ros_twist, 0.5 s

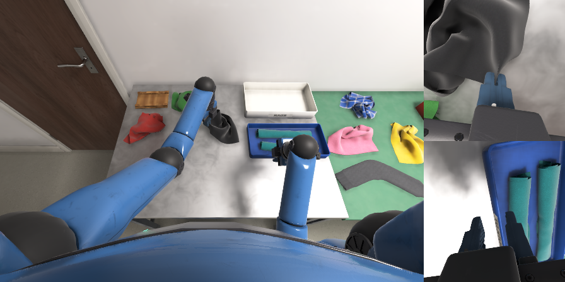R 428 -262 93, 34 1 -94, 94 2 34, 31. L 614 23 57, 0 0 -100, -81 59 0, 3. Base. Head 0 60. Camera 97 0 785, 50 0 -87, 0 -100 0

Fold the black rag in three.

right_twist: {linear: {x: 0.000, y: 0.000, z: 0.000}, angular: {x: 0.00, y: 0.00, z: 0.00}}
right_gripper: {position: 0.031}
left_twist: {linear: {x: -0.031, y: 0.058, z: 0.094}, angular: {x: -0.01, y: -0.16, z: 0.38}}
left_gripper: {position: 0.000}
cmd_vel: {linear: {x: 0.000, y: 0.000}, angular: {z: 0.000}}
head: {pan: 0.00, tilt: 0.00}
